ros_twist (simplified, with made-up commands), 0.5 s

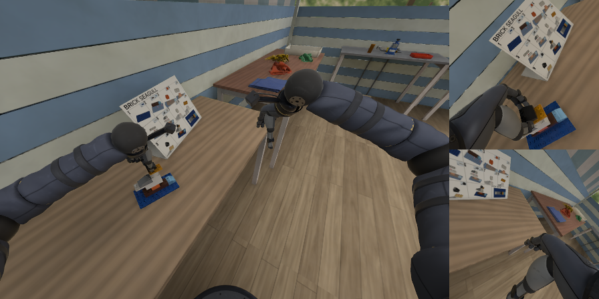R 548 -195 242, 0 0 -100, 100 0 0, 96, tips 15 -12 123, 21 106 124, 4 106 125, -13 107 122, -28 104 102. L 543 218 142, 0 0 -100, -85 -53 0, 27, tips 15 -26 124, 24 -67 125, 6 -68 125, -10 -42 56, -22 -42 51. Base. Camera 133 -10 561, 74 -8 -67, -11 -99 0

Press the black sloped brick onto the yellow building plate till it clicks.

right_twist: {linear: {x: 0.000, y: 0.000, z: 0.000}, angular: {x: 0.00, y: 0.00, z: 0.00}}
right_gripper: {position: 0.096}
right_thumb: {thumb_x: 0.000, thumb_y: 0.000, thumb_z: 0.000}
right_index: {index_x: 0.000, index_y: 0.000, index_z: 0.000}
right_middle: {middle_x: 0.000, middle_y: 0.000, middle_z: 0.000}
right_ring: {ring_x: 0.000, ring_y: 0.000, ring_z: 0.000}
right_little: {little_x: 0.000, little_y: 0.000, little_z: 0.000}
left_twist: {linear: {x: -0.002, y: -0.002, z: -0.013}, angular: {x: 0.00, y: 0.00, z: 0.02}}
left_gripper: {position: 0.012}
left_thumb: {thumb_x: 0.000, thumb_y: 0.000, thumb_z: 0.000}
left_index: {index_x: 0.000, index_y: 0.000, index_z: 0.000}
left_middle: {middle_x: 0.000, middle_y: 0.000, middle_z: 0.000}
left_ring: {ring_x: 0.000, ring_y: 0.000, ring_z: 0.000}
left_little: {little_x: 0.000, little_y: 0.000, little_z: 0.000}
cmd_vel: {linear: {x: 0.000, y: 0.000}, angular: {z: 0.000}}
